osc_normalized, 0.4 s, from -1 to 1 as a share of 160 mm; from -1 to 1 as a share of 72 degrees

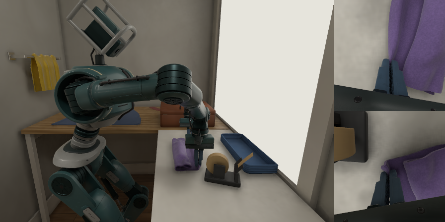R 445 -116 20, -1 -3 -100, -100 0 1, 4. L 442 110 23, 1 -38 -92, -100 -1 0, 3. Base. Camera 315 -799 415, 0 97 -24, 100 0 0

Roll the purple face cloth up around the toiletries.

[-0.257, -0.001, 0.220, -0.001, -0.153, 0.003, 1.00, -0.246, -0.007, 0.206, 0.000, -0.151, -0.001, 0.99, 0.000, 0.000, 0.000]
